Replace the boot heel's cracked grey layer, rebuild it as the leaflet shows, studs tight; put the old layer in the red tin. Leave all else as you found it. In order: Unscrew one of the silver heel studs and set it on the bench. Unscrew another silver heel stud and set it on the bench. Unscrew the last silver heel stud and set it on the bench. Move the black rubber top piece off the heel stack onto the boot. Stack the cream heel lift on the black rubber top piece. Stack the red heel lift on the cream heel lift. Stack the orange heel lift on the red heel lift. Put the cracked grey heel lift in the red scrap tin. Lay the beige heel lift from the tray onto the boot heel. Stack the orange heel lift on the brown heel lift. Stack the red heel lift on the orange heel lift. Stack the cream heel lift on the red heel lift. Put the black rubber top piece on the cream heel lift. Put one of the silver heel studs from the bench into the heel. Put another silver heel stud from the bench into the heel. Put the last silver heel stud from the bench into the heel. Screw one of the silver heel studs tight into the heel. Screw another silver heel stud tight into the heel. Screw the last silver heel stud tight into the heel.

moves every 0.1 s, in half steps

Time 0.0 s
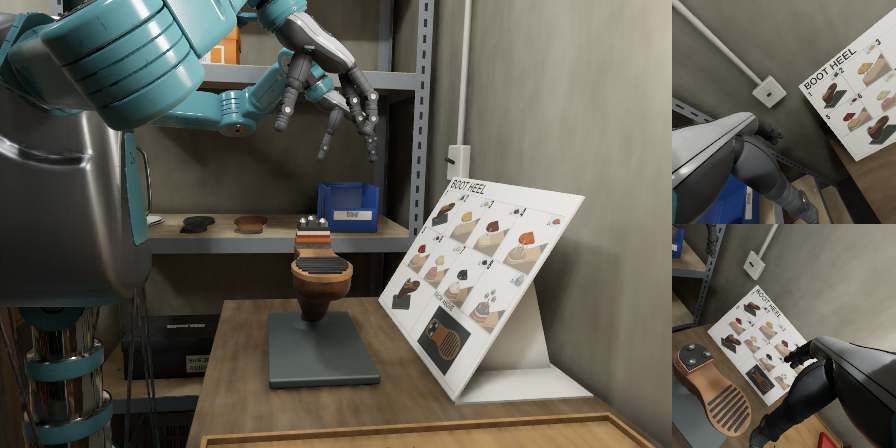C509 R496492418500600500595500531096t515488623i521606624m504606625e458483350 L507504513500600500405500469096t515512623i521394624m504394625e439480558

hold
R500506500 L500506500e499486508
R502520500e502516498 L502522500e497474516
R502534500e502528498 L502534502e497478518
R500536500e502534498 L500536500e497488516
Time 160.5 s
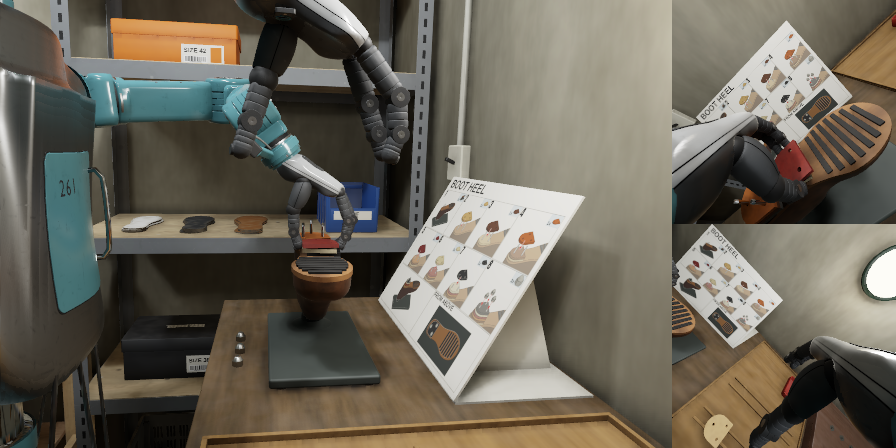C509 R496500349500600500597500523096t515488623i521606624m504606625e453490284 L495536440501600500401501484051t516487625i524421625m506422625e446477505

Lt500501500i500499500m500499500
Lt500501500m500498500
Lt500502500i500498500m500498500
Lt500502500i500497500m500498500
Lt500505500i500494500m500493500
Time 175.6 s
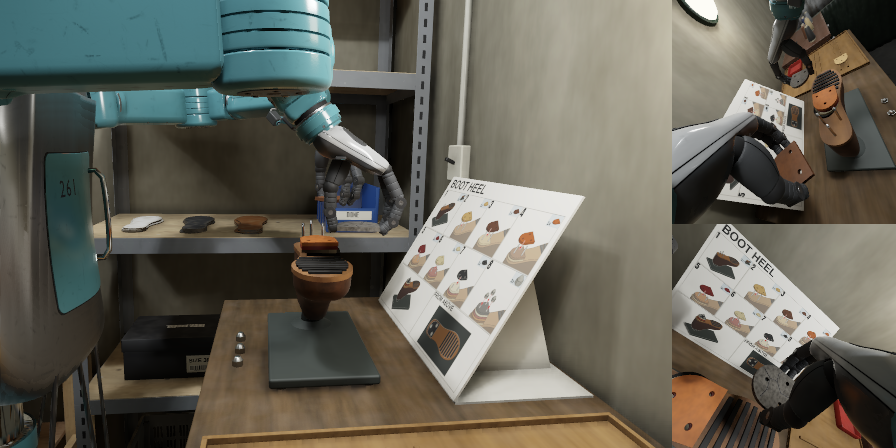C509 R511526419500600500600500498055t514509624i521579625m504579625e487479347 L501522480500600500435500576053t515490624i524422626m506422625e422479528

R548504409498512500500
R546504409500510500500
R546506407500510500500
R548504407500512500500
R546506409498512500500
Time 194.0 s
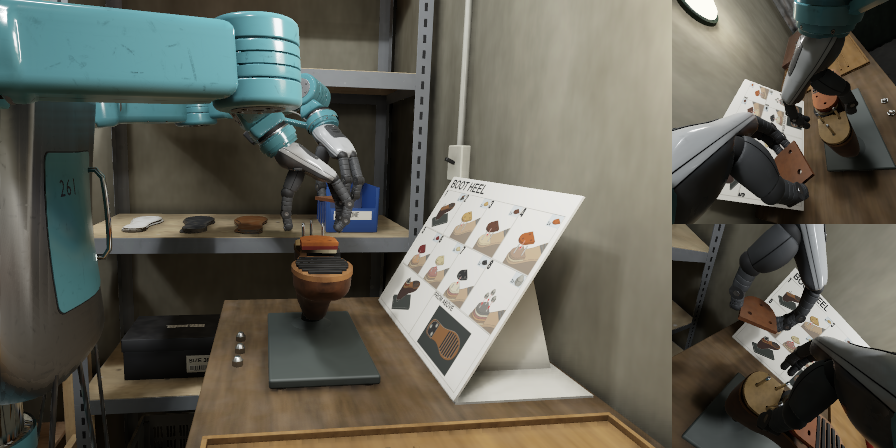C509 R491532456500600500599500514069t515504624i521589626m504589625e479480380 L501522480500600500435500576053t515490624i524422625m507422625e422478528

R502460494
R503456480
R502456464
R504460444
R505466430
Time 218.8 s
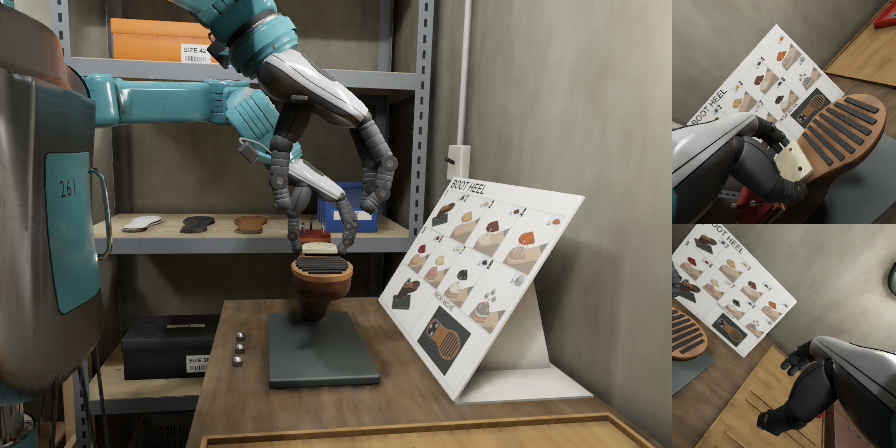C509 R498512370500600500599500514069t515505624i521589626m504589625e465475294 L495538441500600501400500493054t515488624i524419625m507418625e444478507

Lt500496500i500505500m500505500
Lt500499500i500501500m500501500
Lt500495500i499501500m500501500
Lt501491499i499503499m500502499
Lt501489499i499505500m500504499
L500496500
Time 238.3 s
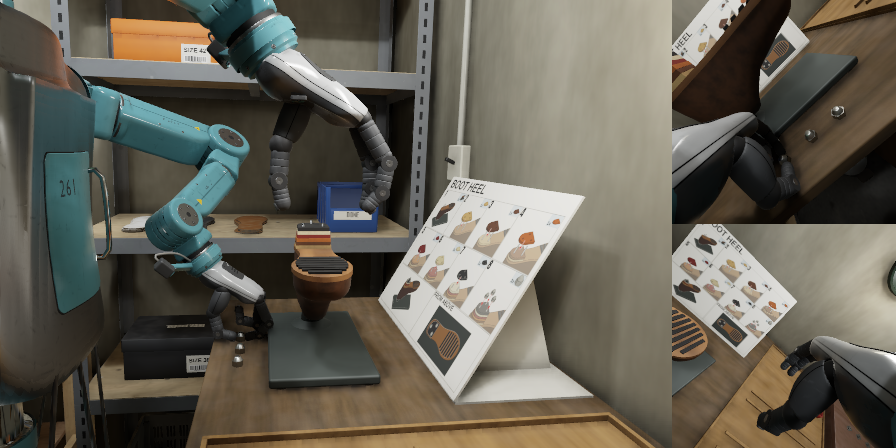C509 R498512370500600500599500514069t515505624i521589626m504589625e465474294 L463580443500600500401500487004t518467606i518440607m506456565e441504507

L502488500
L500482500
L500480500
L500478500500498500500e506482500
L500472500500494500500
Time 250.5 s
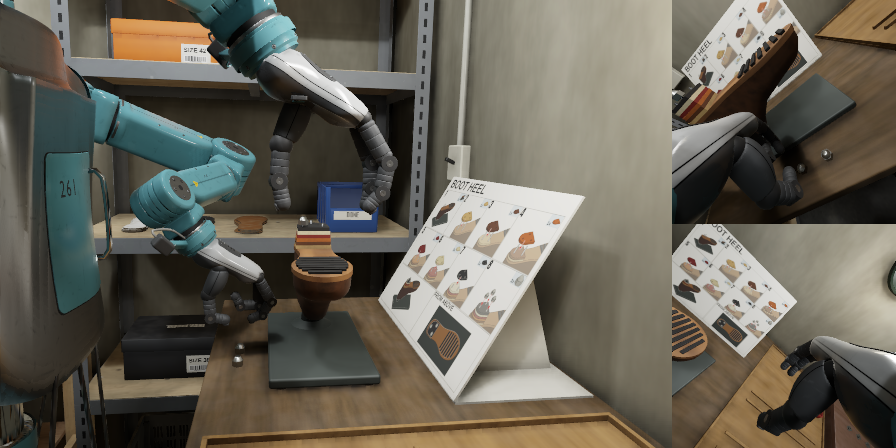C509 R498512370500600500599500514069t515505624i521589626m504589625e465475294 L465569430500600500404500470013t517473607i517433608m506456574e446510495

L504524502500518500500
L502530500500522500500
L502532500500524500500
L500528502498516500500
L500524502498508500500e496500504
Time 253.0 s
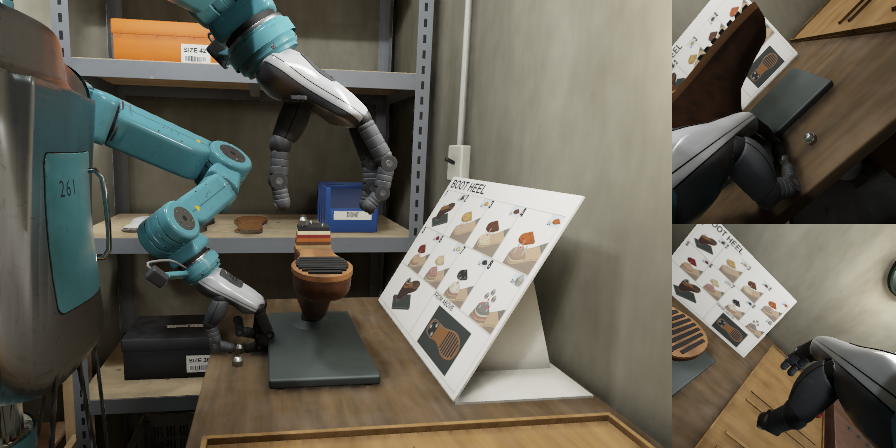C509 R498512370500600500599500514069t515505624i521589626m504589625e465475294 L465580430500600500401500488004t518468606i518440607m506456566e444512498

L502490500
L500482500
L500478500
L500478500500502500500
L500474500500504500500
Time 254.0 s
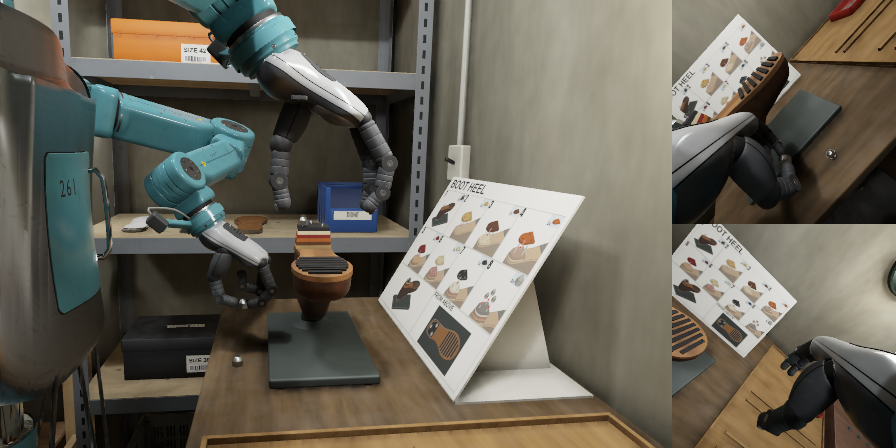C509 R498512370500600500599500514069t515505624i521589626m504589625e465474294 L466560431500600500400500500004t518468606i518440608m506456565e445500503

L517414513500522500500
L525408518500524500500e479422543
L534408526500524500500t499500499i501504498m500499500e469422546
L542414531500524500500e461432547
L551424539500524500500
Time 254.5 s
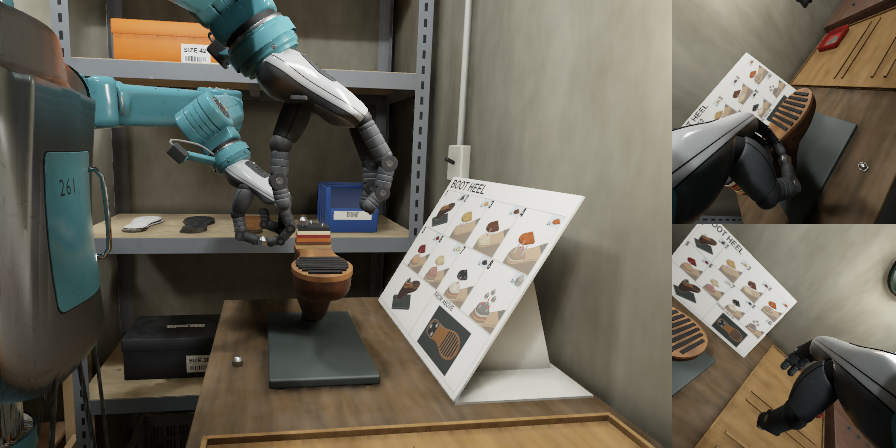C509 R498512370500600500599500514069t515505624i521589626m504589625e465474294 L475537438500600500402500522005t518468606i518441607m506456565e438481514

L559432544500524500500
L563446548500524500500
L561462548500522500500
L557478544500518500500
L551488539500514500500
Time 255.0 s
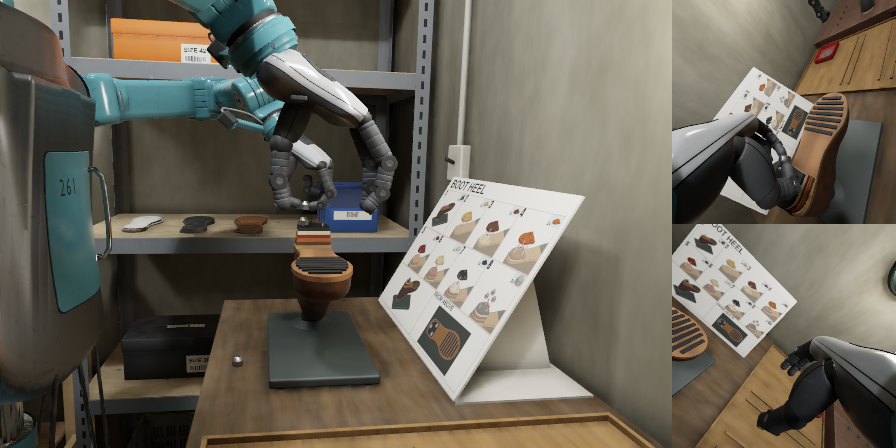C509 R498512370500600500599500514069t515505624i521589626m504589625e465474294 L490526450500600500409500540005t518469606i519441607m506455565e430475522

L540498529500512498500
L529506522500510498500
L519512515500506500500
L508514507
L502510502
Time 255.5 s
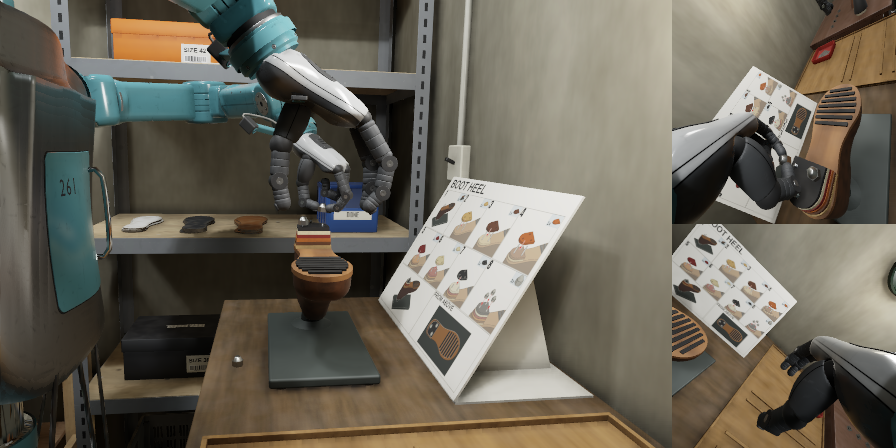C509 R498512370500600500599500514069t515505624i521589626m504589625e465474294 L496528454500600500411500546005t518469606i519441607m506455565e429477523

hold
hold
hold
L498508498502502500500e502494498
L498514496
L500516496
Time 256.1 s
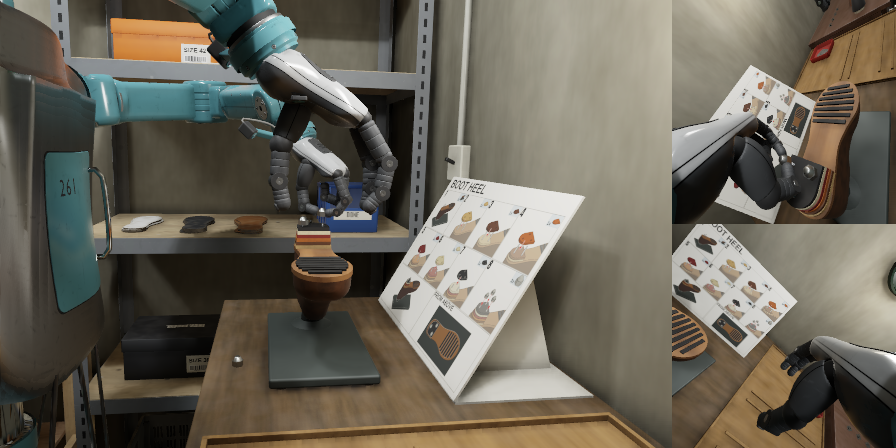C509 R498512370500600500599500514069t515505624i521589626m504589625e465474294 L496530454500600500412500547005t518469606i519441607m506455565e429477523

L500516498
L500512500
L500508500
L500506500
hold
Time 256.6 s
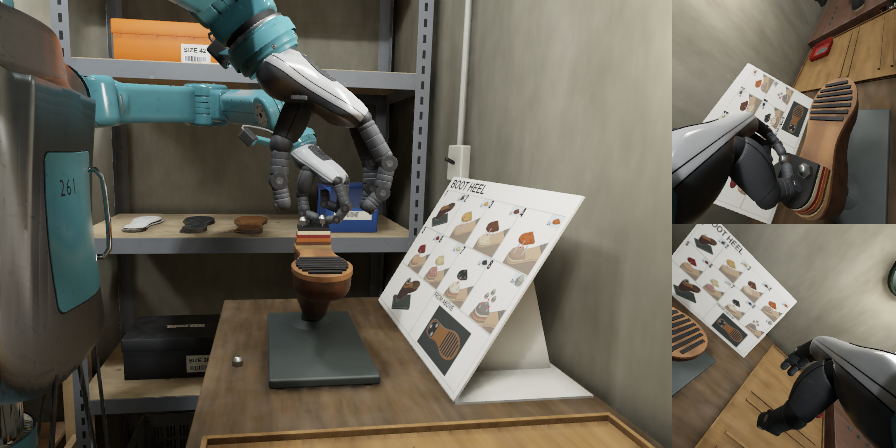C509 R498512370500600500599500514069t515505624i521589626m504589625e465474294 L496532454500600500412500547005t518469606i519441607m506455565e430478522

L500502500
hold
hold
hold
L500502500500506500500
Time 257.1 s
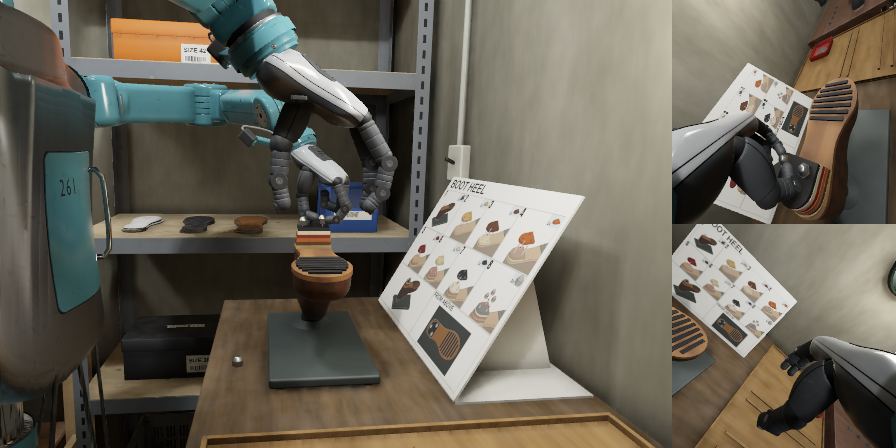C509 R498512370500600500599500514069t515505624i521589626m504589625e465474294 L496533454500600500412500547005t518469606i519441607m506455565e430478522

L500504500500512500500
L500504502500514500500
L500504502500512500500
L500502500500512500500
L500500500500512500500
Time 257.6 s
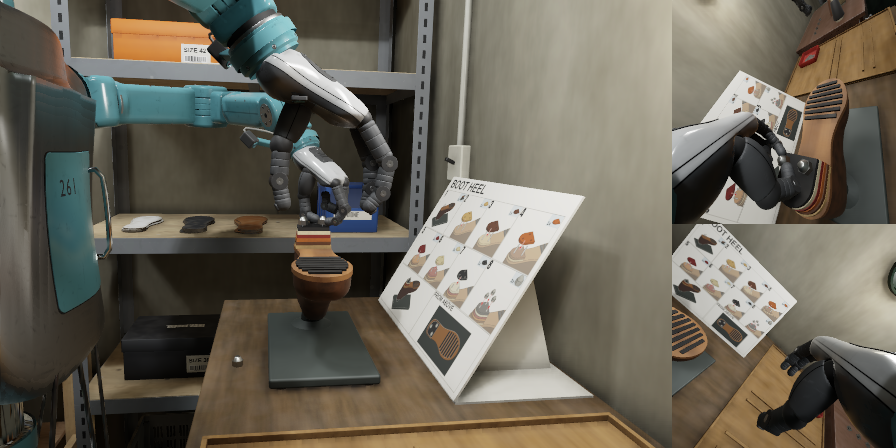C509 R498512370500600500599500514069t515505624i521589626m504589625e465474294 L496533454500600501418500557005t518468606i519441607m506455565e429479523

L500498500
L500494500
L500492500
L498492500
hold
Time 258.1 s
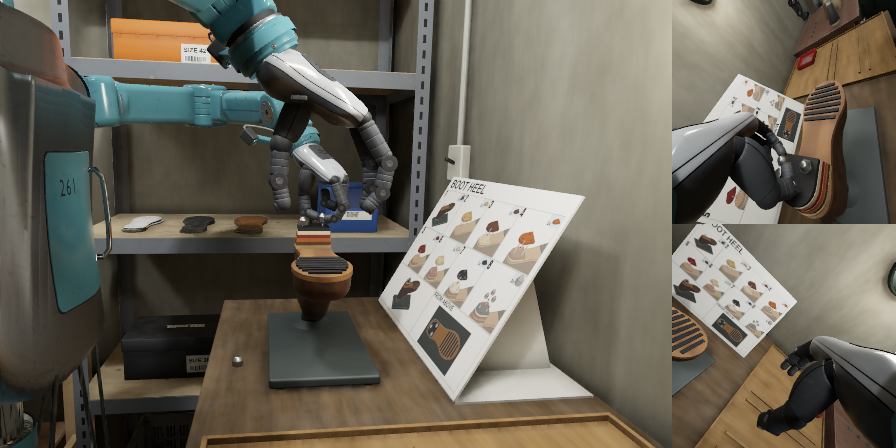C509 R498512370500600500599500514069t515505624i521589626m504589625e465474294 L496532454500600500419500559005t518468606i519441607m506455565e429479523

L500498500
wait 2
L500502500
L500504500498500502500
L500506500t500498500i501505498
L502504500
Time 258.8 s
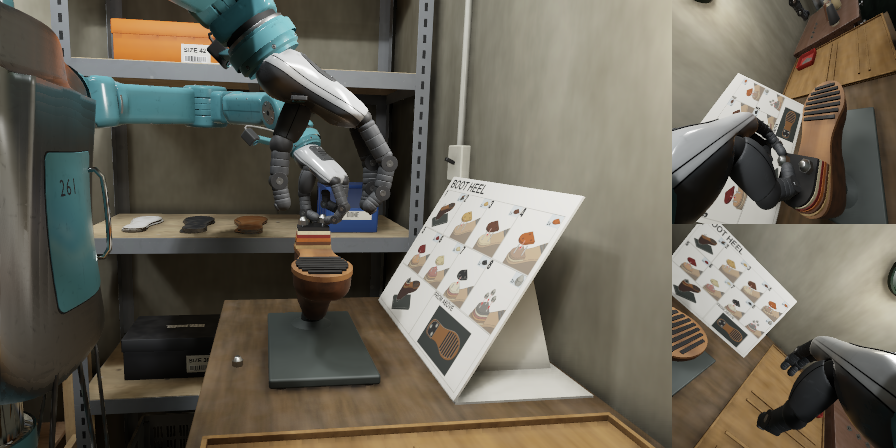C509 R498512370500600500599500514069t515505624i521589626m504589625e465474294 L496533454499600500419500559005t518468606i519441608m506455565e429479523

hold
L500502500
hold
hold
hold
L500498500
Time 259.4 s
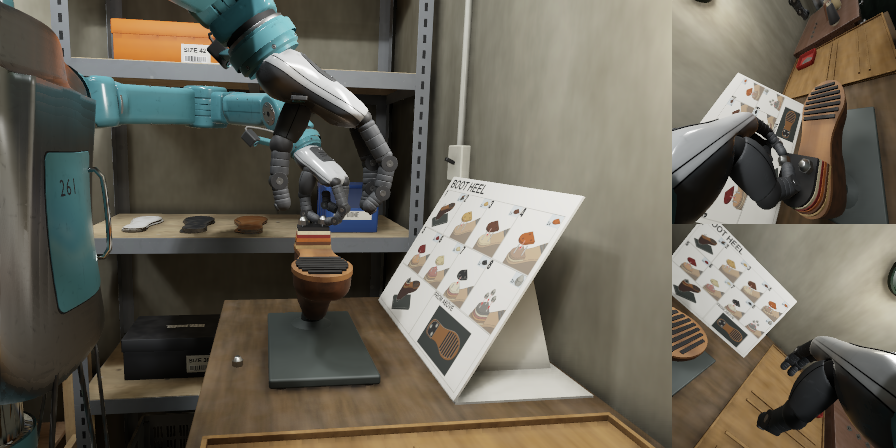C509 R498512370500600500599500514069t515505624i521589626m504589625e465474294 L496533454499600500419500559005t518468607i519441608m506455565e429479523

L500496500
L500494500
L500494500
L500496500
hold
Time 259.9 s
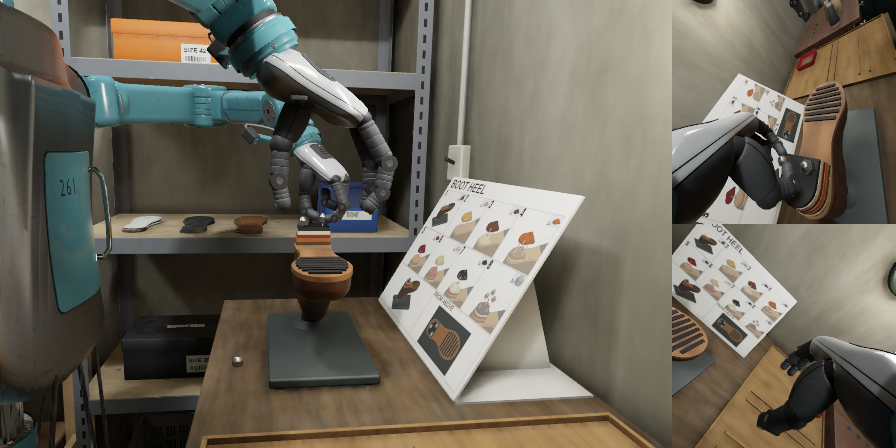C509 R498512370500600500599500514069t515505624i521589626m504589625e465474294 L496532454499600500419500559005t518468607i519441608m506455565e429479523

hold
L500502500
L500504500
L498506500
L498506500
L500504500
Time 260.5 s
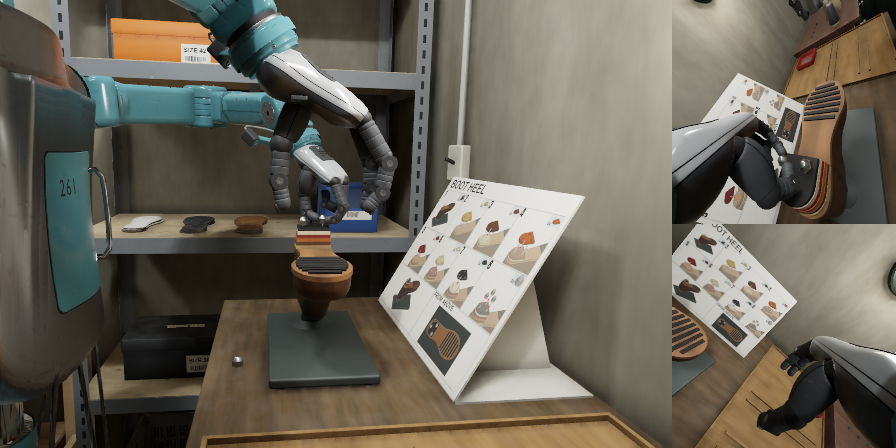C509 R498512370500600500599500514069t515505624i521589626m504589625e465474294 L496533454500600500419500559004t518468606i519441608m506455565e429479523

L500504500
hold
hold
Lt499500500i500503498
Lm500500501
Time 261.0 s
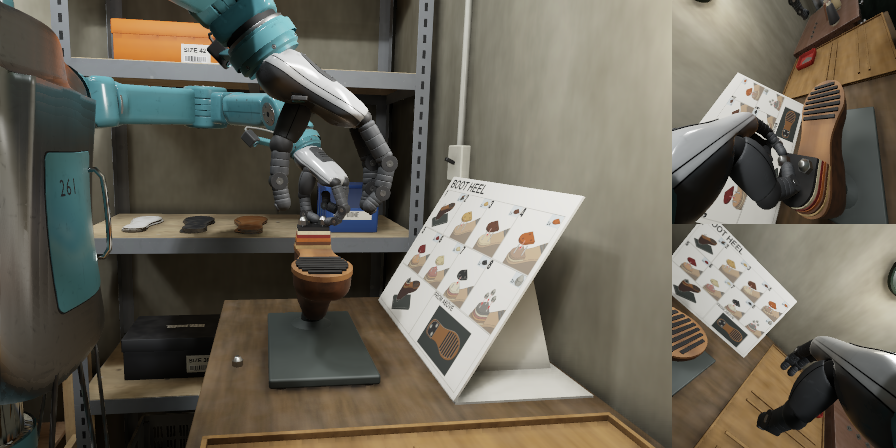C509 R498512370500600500599500514069t515505624i521589626m504589625e465474294 L496533454499600500419500559005t518468607i519441608m506455565e429480523

Lm500501502
hold
Lm500500502
hold
L500500502
L500502502
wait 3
Lt500499499
Li501504498m500500499
Lt500498498
Lm500500498
hold
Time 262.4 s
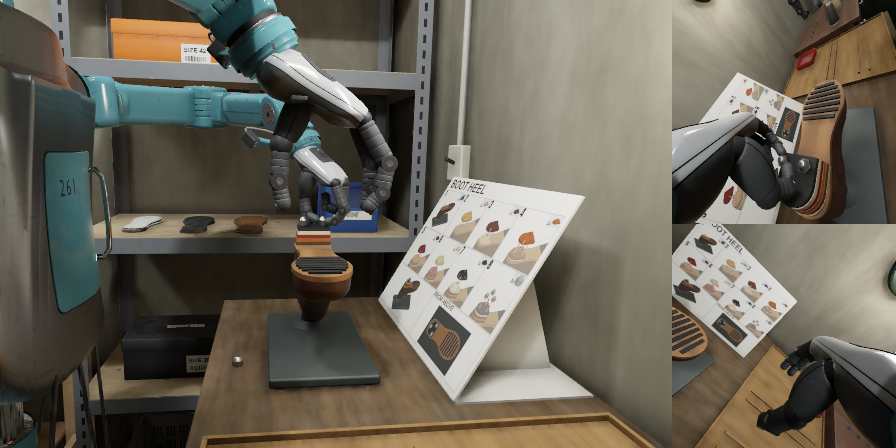C509 R498512370500600500599500514069t515505624i521589626m504589625e465474294 L496533454500600500419500559005t518468606i519441607m506456566e429480523

Lm500500498
L502500502
hold
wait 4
L502496502
L502490502
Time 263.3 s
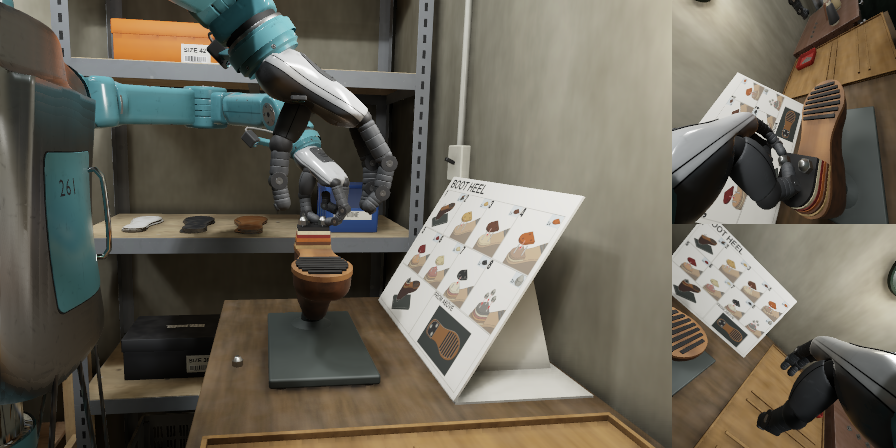C509 R498512370500600500599500514069t515505624i521589626m504589625e465474294 L496533454499600500419500559005t518468606i519441607m506456564e429480523

L502480500
L500474498500498498500
L487478491500492498500t499498499i500505498
L475486482500486500500t500498499i500502500e498482500
L462496472500480500500t500498500
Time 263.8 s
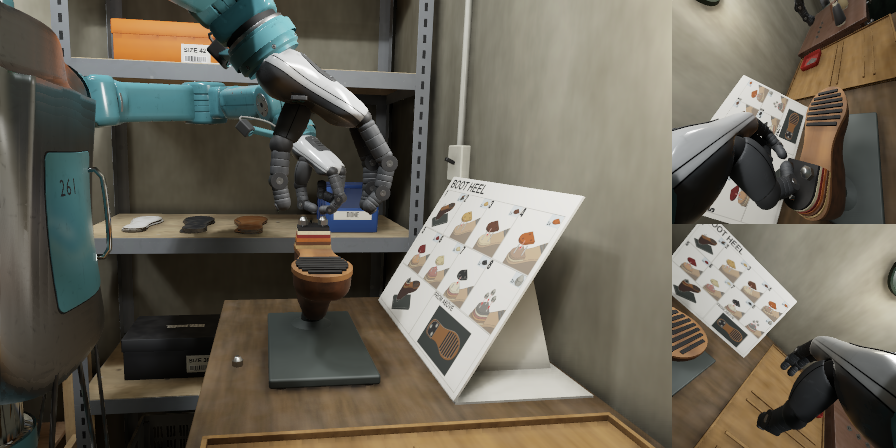C509 R498512370500600500599500514069t515505624i521589626m504589625e465474294 L494529453500600499417500555001t517466605i519445606m506456564e429477523

L452506463500476500500t500497501i500502502m500501510
L441518458500472500500t500496502i500503502
L437528456500470502500t500496501i500503501
L460522469500478502500t500496500
Lt500496500i500502500
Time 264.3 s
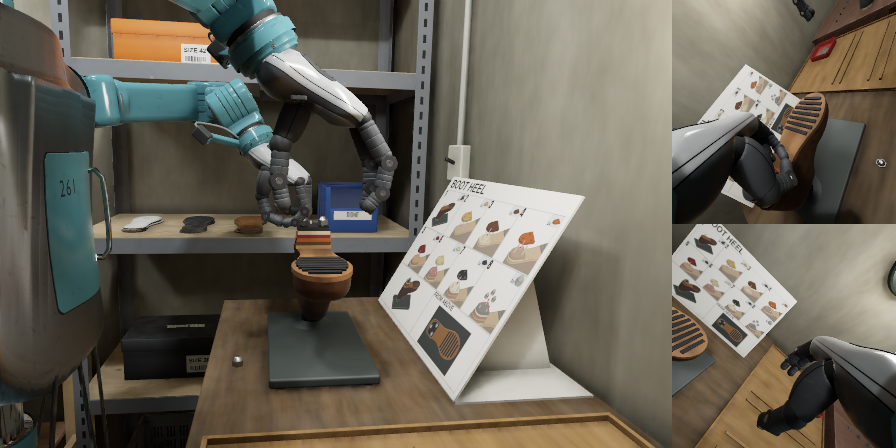C509 R498512370500600500599500514069t515505624i521589626m504589625e465474294 L480533442500600500406500533000t518461607i519448608m506457574e433478520

Lt500496500
L500500500500500500500t500500499i500501499
L502496502t500502499i500499499
L504494504500504500500t500507500i499493499
L510486507500508500500t500511500i498487500
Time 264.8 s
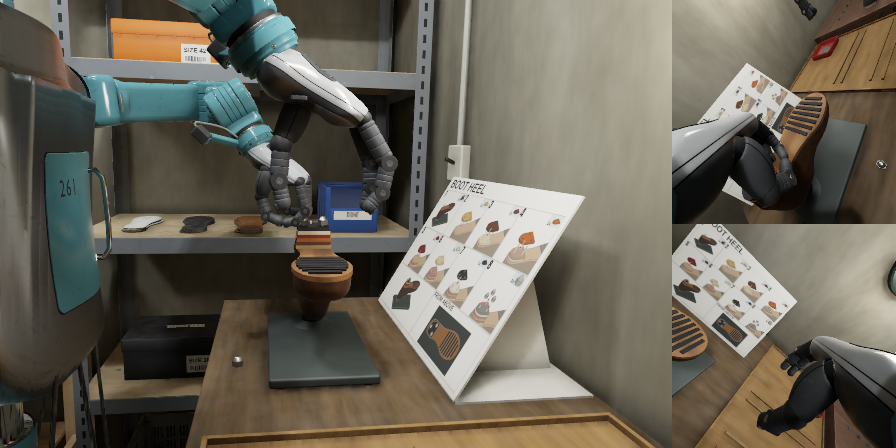C509 R498512370500600500599500514069t515505624i521589626m504589625e465474294 L481532442500600500406500534000t517462606i519446608m506457574e433477520

L517478513500510500500t500511501i498487500
L527470520500514500500i499492500
L534466526500520500500t500503500
L538464530500522500500
L542468531500522500500
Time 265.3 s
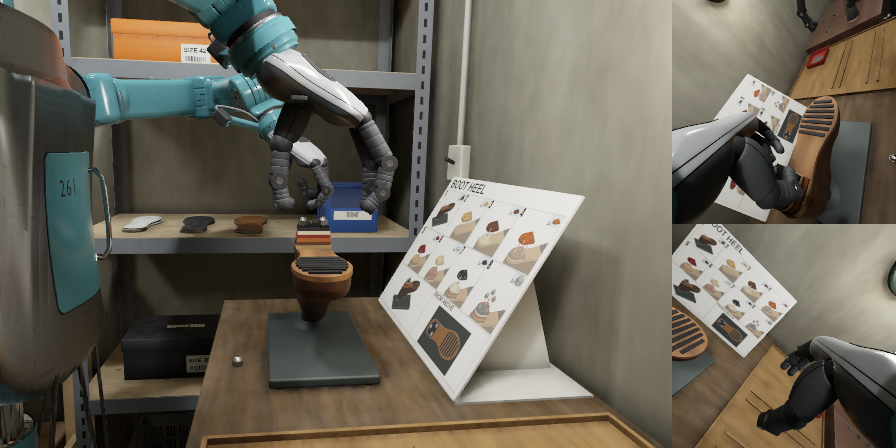C509 R498512370500600500599500514069t515505624i521589626m504589625e465474294 L488524448500600500412500547012t517473607i517433608m506457574e429474522

L540478529500520500500
L534488526500516500500
L523496519500510500500
L515500511500506498500
L508502505
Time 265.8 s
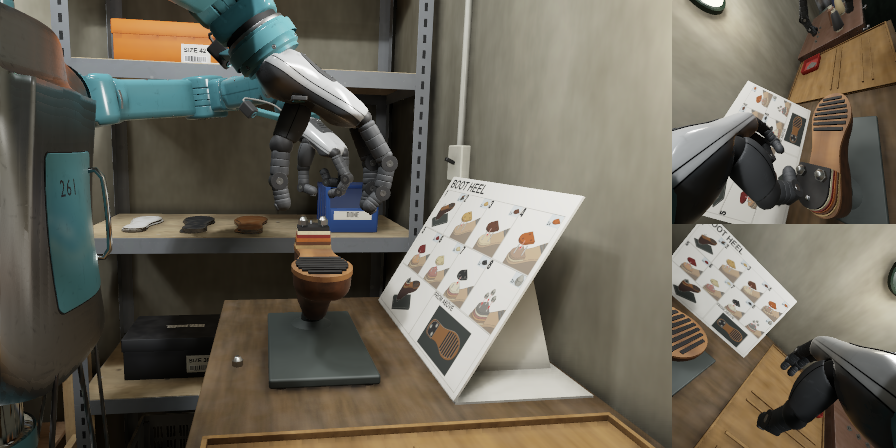C509 R498512370500600500599500514069t515505624i521589626m504589625e465474294 L495521454500600500418500558012t517473607i517433608m506457574e429475523

L502500502500502500500
L500500500
hold
hold
L500506500500494500500
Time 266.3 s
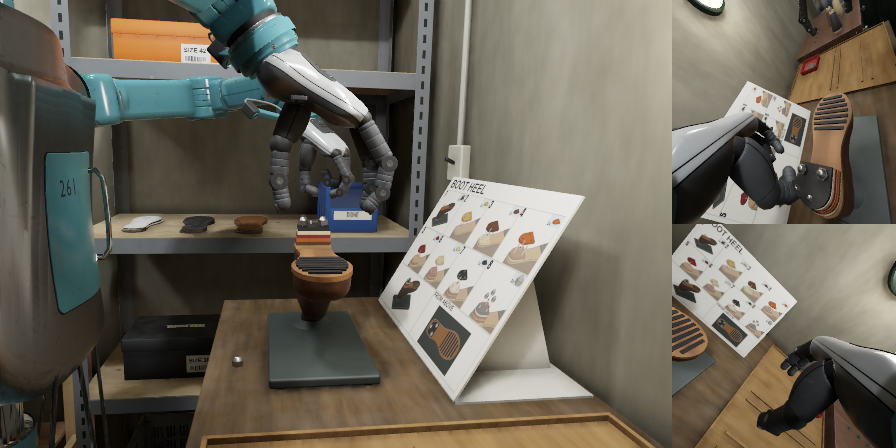C509 R498512370500600500599500514069t515505624i521589626m504589625e465474294 L496521454500600500419500558012t517473607i517433608m506457574e429475523

L500512500500490500500
L500522500500482500500e500498500
L500528500500476500500
L500530500500478500500
L500530500500484500500
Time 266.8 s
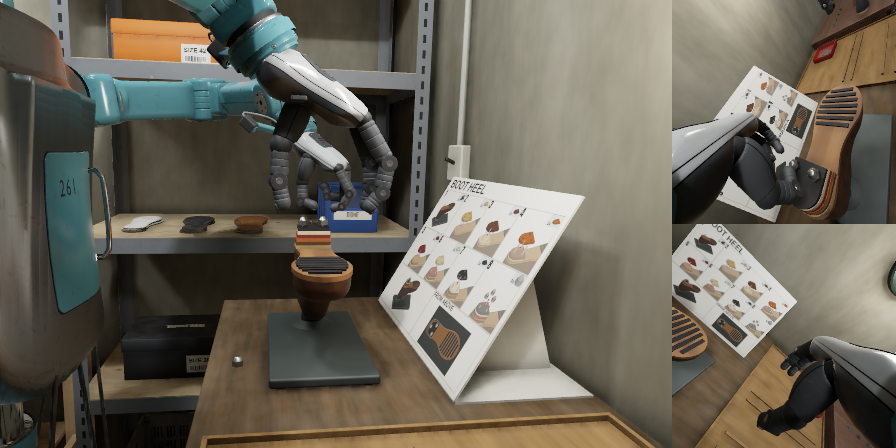C509 R498512370500600500599500514069t515505624i521589626m504589625e465474294 L496527454500600500411500545012t517473607i517433608m506457574e429476522

L500526500
L500524500
L500518500
L500514500
hold
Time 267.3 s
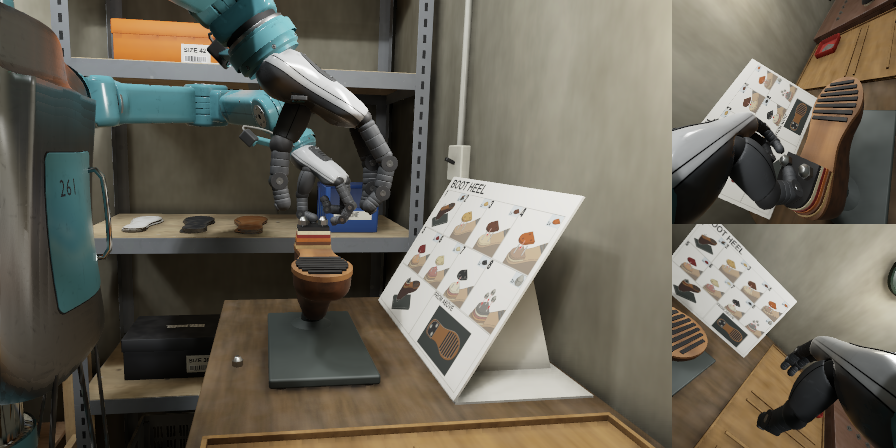C509 R498512370500600500599500514069t515505624i521589626m504589625e465474294 L496533454500600500409500542012t517473607i517433608m506457574e430478522

hold
hold
Lt500495500i500505500
hold
Li500505500
Lt500501500i501505500
